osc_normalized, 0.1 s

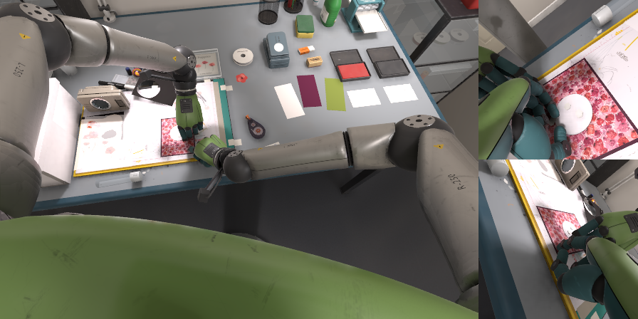R 370 174 2, 17 8 -98, 46 88 15, 0, tips 32 78 94, 29 111 121, 6 40 64, -10 38 59, -22 37 55. L 453 273 -2, -2 9 -100, 93 36 1, 5, tips 18 -32 106, 18 -61 108, 6 -44 74, -10 -40 66, -21 -39 60. Camera 107 14 681, 39 9 -92, 23 -97 0

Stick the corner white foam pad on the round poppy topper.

[0.000, 0.000, 0.000, 0.000, 0.000, 0.000, 1.00, 0.000, 0.000, 0.000, 0.000, 0.000, 0.000, 0.000, 0.000, 0.000, 0.000, 0.000, 0.000, 0.000, 0.000, 0.000, 0.000, 0.000, 0.000, 0.000, 0.000, 0.000, 0.89, 0.000, 0.000, 0.000, 0.000, 0.000, 0.000, 0.000, 0.000, 0.000, 0.000, 0.000, 0.000, 0.000, 0.000, 0.000]
